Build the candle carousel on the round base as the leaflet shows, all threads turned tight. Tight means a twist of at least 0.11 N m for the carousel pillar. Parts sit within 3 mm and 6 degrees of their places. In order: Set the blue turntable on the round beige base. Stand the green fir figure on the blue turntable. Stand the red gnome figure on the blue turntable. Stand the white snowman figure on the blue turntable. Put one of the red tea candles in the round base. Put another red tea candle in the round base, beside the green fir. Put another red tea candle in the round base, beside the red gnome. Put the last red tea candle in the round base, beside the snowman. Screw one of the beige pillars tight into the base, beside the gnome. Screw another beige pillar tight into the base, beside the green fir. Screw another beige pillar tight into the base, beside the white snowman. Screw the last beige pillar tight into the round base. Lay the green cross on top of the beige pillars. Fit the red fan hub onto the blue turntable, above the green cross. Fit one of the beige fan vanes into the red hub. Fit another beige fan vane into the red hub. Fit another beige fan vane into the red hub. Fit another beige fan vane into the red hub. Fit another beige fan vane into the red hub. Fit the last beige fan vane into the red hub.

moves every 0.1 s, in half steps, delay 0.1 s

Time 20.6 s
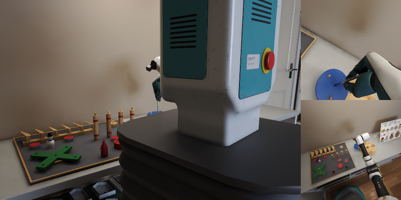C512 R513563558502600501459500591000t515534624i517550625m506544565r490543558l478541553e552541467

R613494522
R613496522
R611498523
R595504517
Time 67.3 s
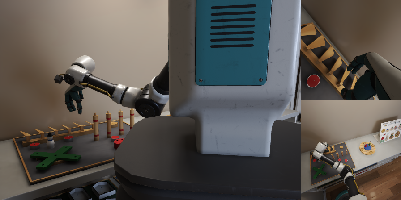C512 R415565504509599513427498568044t515517624i524576626m506577625r490540566l479539560e499544451

hold
hold
hold
hold
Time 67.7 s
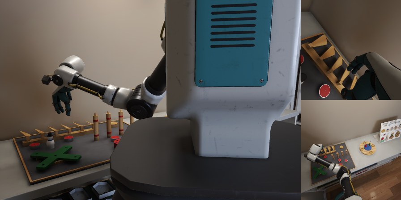C512 R409565499508599514424497565044t515517624i524576626m506577625r490540566l479539560e494544448

hold
hold
hold
hold
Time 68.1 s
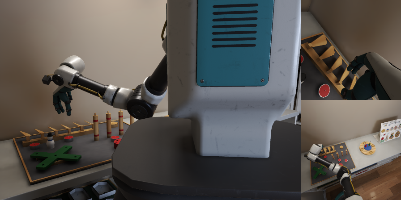C512 R409565498508599514424497565044t515517624i524576626m506577625r490540566l479539560e494544448

R493506472496510504500
R483520443490518506500
R472532415487526511500
R469534407487530511500
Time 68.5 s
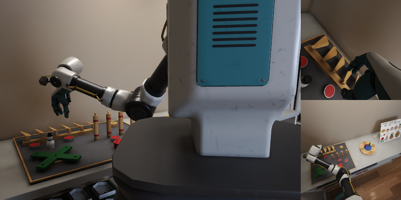C512 R407567494506599510428498569044t515517624i524576626m506577625r490540566l479539560e492546444

R472536417489526511500
R481532439490520508500
R492518466494512504500
hold
